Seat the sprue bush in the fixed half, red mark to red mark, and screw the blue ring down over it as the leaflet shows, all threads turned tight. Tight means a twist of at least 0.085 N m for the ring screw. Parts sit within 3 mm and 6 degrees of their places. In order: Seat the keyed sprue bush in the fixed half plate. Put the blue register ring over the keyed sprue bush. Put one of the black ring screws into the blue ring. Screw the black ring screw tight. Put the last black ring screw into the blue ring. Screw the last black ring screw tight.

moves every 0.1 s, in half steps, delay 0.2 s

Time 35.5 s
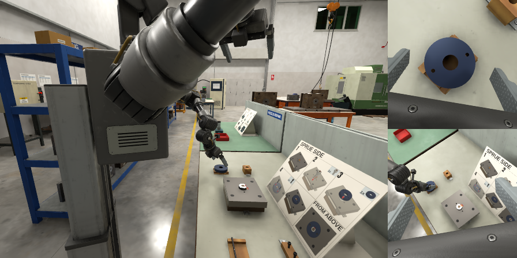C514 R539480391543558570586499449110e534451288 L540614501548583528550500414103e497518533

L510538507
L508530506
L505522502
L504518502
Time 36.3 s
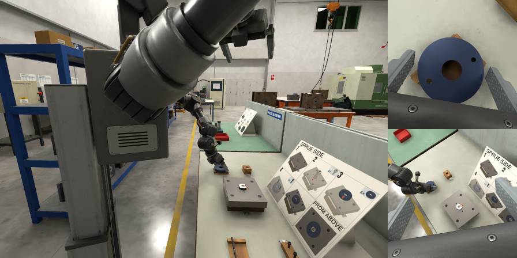C514 R540480391543558570586499449110e534451288 L543624503548583528550500414097e495524533

hold
hold
hold
hold
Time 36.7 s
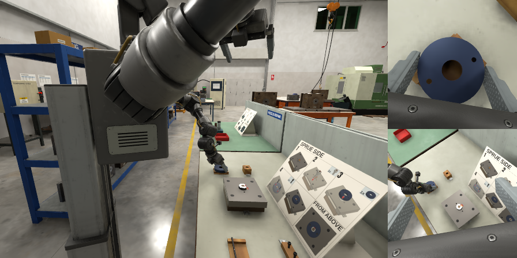C514 R540480391543558570586499449110e534451288 L543625503548583528550500414084e495524533

hold
L502492496
L503482493
L505460485500504500500
L505442474500510500500e514462497
L508424451500526500500e513450499
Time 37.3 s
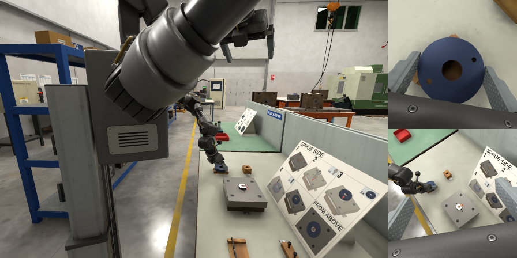C514 R540480391542558570586499449110e534451288 L543622502548583527550500413083e496523533

L513420429501540498500e513448499
L518432414501552498500e510458498
L519450406500556500500e510472493
L519470397500558500500e513490490
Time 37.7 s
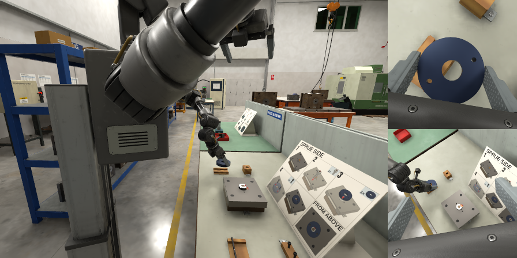C514 R540480391543558570586499449110e534451288 L546608490553583515528500404083e498514532

L520482393501558498500e519500482
L518492388499560497500e521506477
L518492390498558499500e525504472
L516494389498560499500e528506466
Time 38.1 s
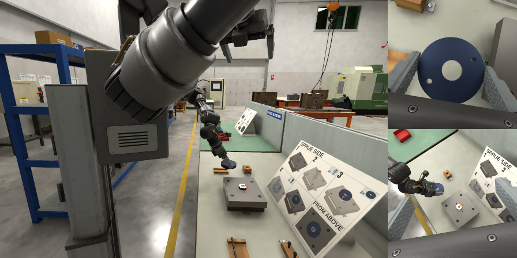C514 R540480391543558570586499449110e534451288 L550605470555583494489500401083e502513529

L518498390501558498500e535508459
L516502389501552498500e540512448
L518504390498544499500e544510439
L515506402498536499500
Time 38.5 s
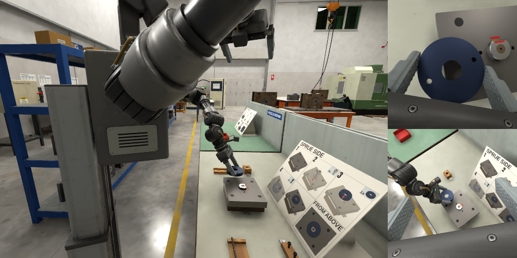C514 R540480391543558570586499449110e534451288 L553605448549583474453500412083e509514521

L513506421498528499500
L508504447500516500500
L504502467
L500500485
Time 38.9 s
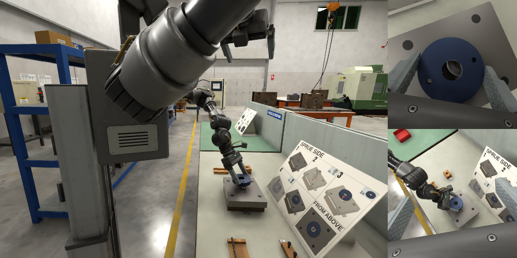C514 R540480391542558570586499449110e534451288 L556607432542583464436500423083e515517511

hold
hold
hold
L500502500498500499500
L500508500
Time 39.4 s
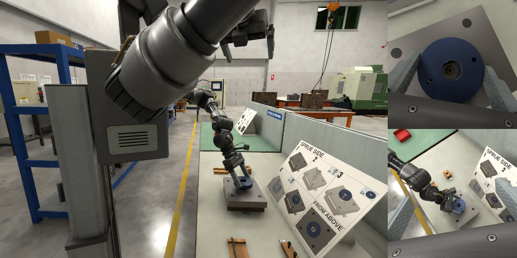C514 R540480391542558570586499449110e534451288 L556607430542583464436500423083e517517509

L499512502
L497512501
L497510501
L498510499
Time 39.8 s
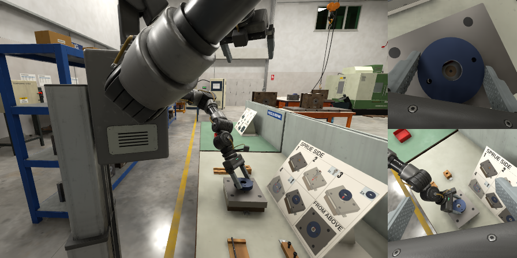C514 R540480391542558570586499449110e534451288 L556610430542583464436499423083e516519509

L500510500
L498510499
hold
L497500501
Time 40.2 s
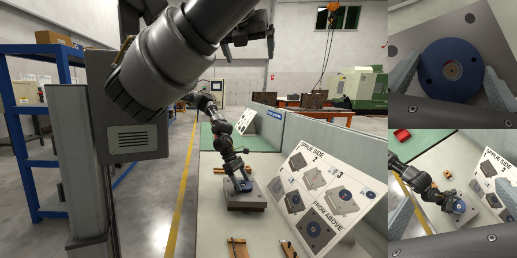C514 R540480391542558570586499449110e534451288 L556612430542583464436499423083e516521509

hold
hold
L500496500
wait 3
L500500500500500500510
L500500500500500500509
hold
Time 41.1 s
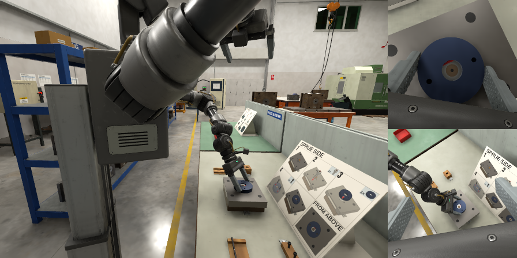C514 R540480391542558570586499449110e534451288 L556612430542583464436499423083e516522509

hold
hold
hold
L498500499
hold
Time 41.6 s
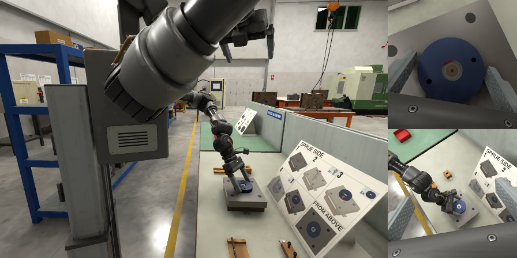C514 R540480391543558570586499449110e534451288 L556612430542583464436499423092e516522509

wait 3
R506508501498500499460e496500494 L499490502500500500506
R515518500497498501460e495504491 L498480505
R530536502493498501460e507512494 L495464515500496500500
R543554501491496500460 L493456530500492500500
